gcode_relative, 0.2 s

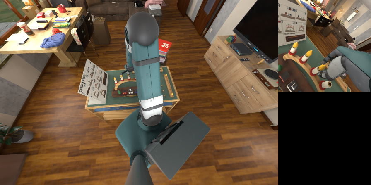R 498 -156 1047, 0 0 -100, 93 -37 0, 11, tips 12 28 124, 19 64 125, 7 44 70. Base. Camera -9 131 1709, 38 -31 -87, -63 -77 0

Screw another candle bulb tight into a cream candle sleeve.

G91 G1 X0.0 Y0.0 Z0.0 A0.0 B0.0 C0.0 S2.5
M100 (thumb) -6.8 4.7 0.2
M100 (index) 5.7 -5.1 0.1
